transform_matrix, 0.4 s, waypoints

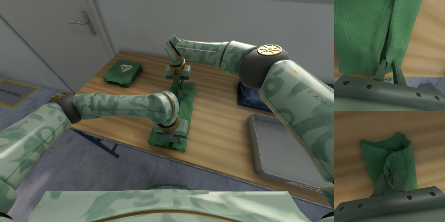R 614 -71 48, 5 -18 -98, -28 -95 16, 19. L 327 -39 28, -7 -25 -97, -26 -93 26, 20. Base. Head 0 55. Camera 159 0 470, 57 0 -82, 0 -100 0
right matrix: 0.957 -0.284 0.052 0.614 -0.271 -0.945 -0.182 -0.071 0.100 0.160 -0.982 0.048; gripper: 0.019
left matrix: 0.962 -0.262 -0.073 0.327 -0.272 -0.929 -0.251 -0.039 -0.002 0.262 -0.965 0.028; gripper: 0.020
base: 0.000 0.000 0.000
head: -0.001 0.961

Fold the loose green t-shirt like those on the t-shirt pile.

right matrix: 0.958 -0.283 0.050 0.617 -0.271 -0.947 -0.174 -0.061 0.096 0.153 -0.984 0.046; gripper: 0.034
left matrix: 0.962 -0.263 -0.069 0.330 -0.272 -0.932 -0.241 -0.031 -0.001 0.251 -0.968 0.027; gripper: 0.035
